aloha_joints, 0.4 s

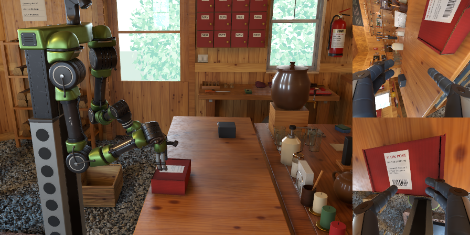R joints -4 -3 121 55 -97 111, 443 -71 949, 11 26 -96, -1 -96 -26, 57, tips 0 -37 145, 12 37 147, -12 37 147. L joints -51 -28 144 -23 -103 56, 364 120 1003, 88 21 -42, -41 -9 -91, 70, tips 0 44 146, 12 -43 146, -12 -43 146. Torso joints 654. Base. Camera 693 -1566 1650, -12 95 -30, 99 12 -1
[-0.887, -0.492, 2.509, -0.403, -1.797, 0.980, 0.55, 0.000, 0.044, 0.146, 0.012, -0.043, 0.146, -0.012, -0.043, 0.146, -0.068, -0.057, 2.109, 0.960, -1.700, 1.939, 0.45, 0.000, -0.037, 0.145, 0.012, 0.037, 0.147, -0.012, 0.037, 0.147, 0.654, 0.000, 0.000, 0.000]

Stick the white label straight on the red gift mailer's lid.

[-0.887, -0.492, 2.509, -0.403, -1.797, 0.981, 0.55, 0.000, 0.044, 0.146, 0.012, -0.043, 0.147, -0.012, -0.043, 0.147, 0.190, -0.061, 2.216, 0.936, -1.875, 1.735, 0.48, 0.000, -0.039, 0.145, 0.012, 0.038, 0.147, -0.012, 0.039, 0.147, 0.654, 0.000, 0.000, 0.000]
